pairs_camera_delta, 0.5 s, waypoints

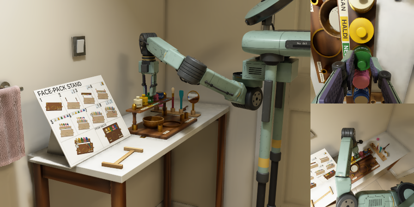R -31 -57 1889, 1 97 22, -88 -10 46, 29. Base. Camera 1324, 0 -98 -22

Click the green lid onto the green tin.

position x=+0 y=-26 z=-1 rotation rx=+0.0 ry=+0.0 rz=-0.1 grip=+5 | base forward=+0 left=+0 turn_left=+0.0
